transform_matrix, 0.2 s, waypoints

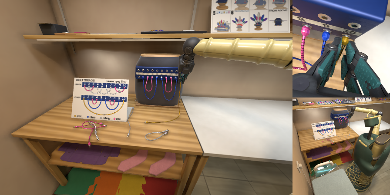R 767 -359 1073, 45 -13 -88, -30 -95 -1, 12. Head -9 28. Camera 139 -14 1289, 87 -14 -47, -16 -99 0
matrix: 0.842 -0.298 0.450 0.767 -0.267 -0.955 -0.132 -0.359 0.469 -0.009 -0.883 1.073; gripper: 0.012
head: -0.157 0.489

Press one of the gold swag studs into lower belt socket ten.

matrix: 0.836 -0.306 0.456 0.769 -0.274 -0.952 -0.137 -0.361 0.476 -0.011 -0.879 1.072; gripper: 0.022
